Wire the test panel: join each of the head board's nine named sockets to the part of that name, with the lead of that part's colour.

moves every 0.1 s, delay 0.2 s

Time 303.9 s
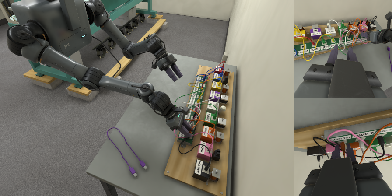C544 R551669366566570473537500593033e434630420 L542638431558554439427500431033e471650528

hold
hold
R500501500
R500502500
R499501500
R496497501
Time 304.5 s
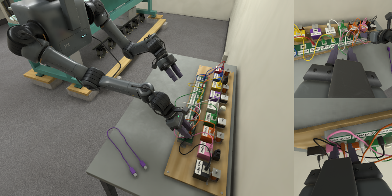C544 R551669366566571474537500593033e434630420 L542638431558554439427500431033e471650528

R492492504
R484484507
R476476510
R469472512499499501500
R465471511496497502500e479526504
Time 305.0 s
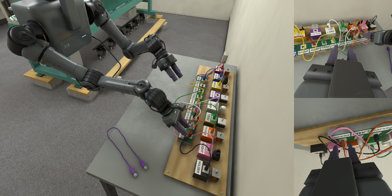C544 R544662368566570473537500593033e430637425 L542638431558554439427500431033e471650528

R465476506488490504500e474528491 L499501497
R467482501479483507500 L497501493
R471489493470476511500 L495502487
R475495487463470515500 L493503481
R477496484460468518500 L491504475
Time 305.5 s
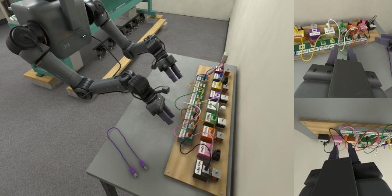C544 R525650371566568468512532594033e416651419 L541639428558554439427500431033e472650527

R478497484459468519500 L490505471
R478497484459469521500e466505457 L490504470
R477497484460470522500e466500456 L489505470
R477497483460470524500e468495459 L489505469
R477497484460471525500e470490460 L489505470
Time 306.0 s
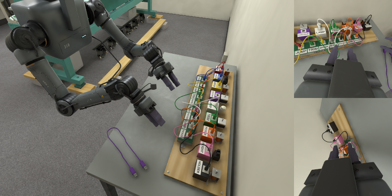C544 R513648362564562455446578532033e398655395 L536641412558555439427500431033e474646521

R478496484461472527500e473486461 L489504471
R478497484462473528500e475482463 L489504471
R479496485465476527500e478480467 L490505470
R481497487470480525500e483480473 L489505470
R487498491478485519500 L490504473
